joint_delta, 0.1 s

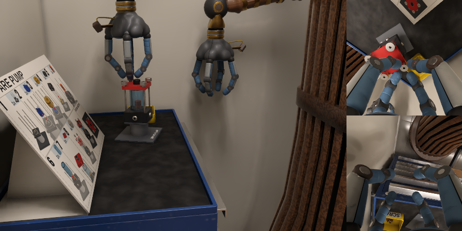R joints -9 -44 15 121 10 -78 -61, 200 -329 104, 0 0 -100, 54 84 0, 62, tips 0 -40 179, 41 0 179, -1 41 178, -40 0 179. L joints -4 58 -102 77 61 -73 -94, 498 -217 197, 0 0 -100, 100 -5 0, 23, tips 0 22 179, 21 0 179, 1 -21 179, -21 0 178. Torso joints 845. Base. Camera 490 804 382, -11 -94 -31, -99 13 -2

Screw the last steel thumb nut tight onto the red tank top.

R500500500500500500500501t500500500i500500500m500500500r500500500 L506470537502460470736504t500501500i503500500m500498500r499500500 B500500500
